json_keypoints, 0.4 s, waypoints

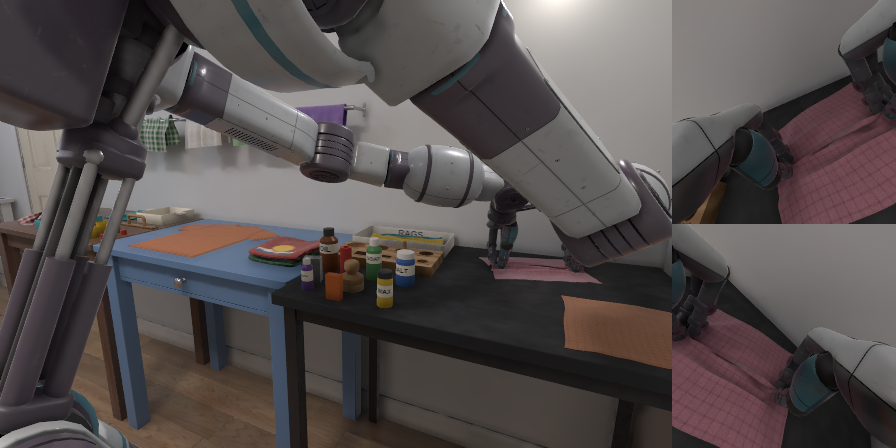R 941 -391 800, 1 0 -100, 91 41 1, 0, tips 22 40 153, 29 59 154, 7 57 153. L 866 -222 800, 2 0 -100, -92 -40 -1, 0, tips 22 -44 153, 31 -61 155, 6 -60 153. Base. Camera -199 -388 1120, 81 55 -21, 56 -83 -1
{"right": {"points": [940.1, -391.4, 920.4, 931.6, -395.4, 800.4, 949.8, -387.1, 800.5], "thumb": [21.7, 40.1, 153.1], "index": [29.4, 58.7, 153.6], "middle": [6.7, 57.2, 153.2]}, "left": {"points": [863.9, -221.6, 920.5, 856.7, -225.6, 800.3, 875.0, -217.6, 800.6], "thumb": [21.5, -43.8, 152.8], "index": [30.8, -61.3, 154.6], "middle": [5.7, -60.1, 153.1]}, "base": [0.0, 0.0, 0.000]}

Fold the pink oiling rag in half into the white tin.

{"right": {"points": [941.0, -390.6, 923.0, 932.7, -394.5, 802.9, 950.9, -386.2, 803.1], "thumb": [22.8, 57.4, 148.1], "index": [28.9, 49.1, 149.6], "middle": [6.3, 54.7, 151.7]}, "left": {"points": [865.1, -221.9, 922.7, 857.7, -225.7, 802.6, 876.1, -217.7, 802.9], "thumb": [23.4, -60.8, 147.8], "index": [29.2, -48.3, 149.5], "middle": [6.1, -56.8, 151.5]}}
